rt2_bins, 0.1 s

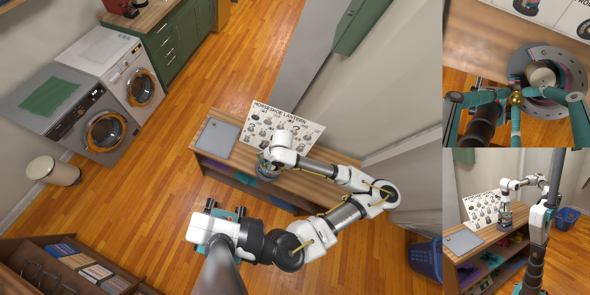R 399 -153 148, 0 0 -100, -37 -93 0, 20, tips 0 -15 198, 14 8 198, -15 8 199. Base. Camera 59 7 1012, 40 11 -91, 25 -97 0

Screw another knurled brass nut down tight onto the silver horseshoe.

0 128 128 128 128 128 107 248 128 128 128 128 128 128 128 128 128 128 128 128
